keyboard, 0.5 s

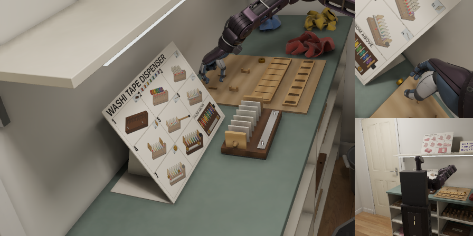R 29 686 1310, 0 100 0, -98 0 18, 33, tips 12 16 105, 20 62 105, 5 62 105, -8 33 55, -18 33 50. Base. Camera 785, -7 53 85, 99 14 0

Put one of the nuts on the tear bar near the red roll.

> d1 f50 w13 e2 x1
